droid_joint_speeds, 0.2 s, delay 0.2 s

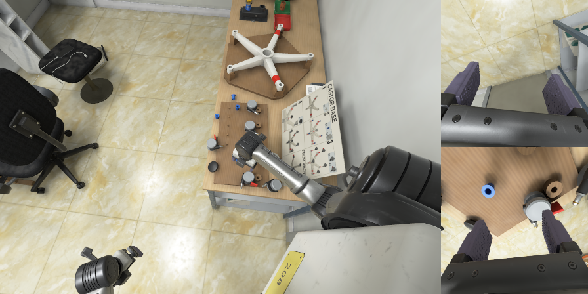R joints -15 12 7 105 13 -93 82, 298 -343 127, -3 0 -100, -100 -8 3, 75. L joints 7 26 -31 102 26 -94 33, 393 217 168, 0 0 -100, 0 -100 0, 94. Torso joints 625. Base. Head -52 66. Camera 197 -47 951, 25 -32 -91, -79 -62 0

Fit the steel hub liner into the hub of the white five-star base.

[-0.03, -0.26, 0.82, -0.26, -0.07, 0.15, 0.79, 0.20, 0.00, 0.00, 0.00, 0.00, 0.00, 0.00, 0.00, 0.00, 0.000, 0.000, 0.000, 0.00, 0.00, 0.00]
